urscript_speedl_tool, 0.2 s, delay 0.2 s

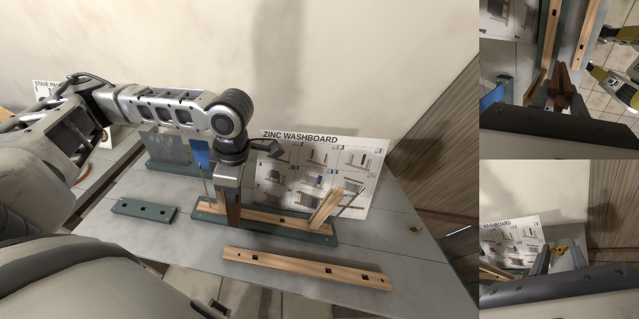R 579 251 159, -2 41 91, 100 0 2, 35. L -15 332 226, -1 100 0, -19 0 -98, 36. Base. Head 24 45. Camera 583, 0 70 71, 100 0 0

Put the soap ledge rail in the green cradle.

speedl(in_tool([0.000, 0.000, 0.000, 0.00, 0.00, 0.00]), a=5) # right
rq_move(197) # right
speedl(in_tool([0.213, -0.081, 0.022, 0.00, 0.00, 0.00]), a=5) # left
rq_move(195) # left
set_base([0.000, 0.000, 0.00])
set_head([0.00, 0.00])
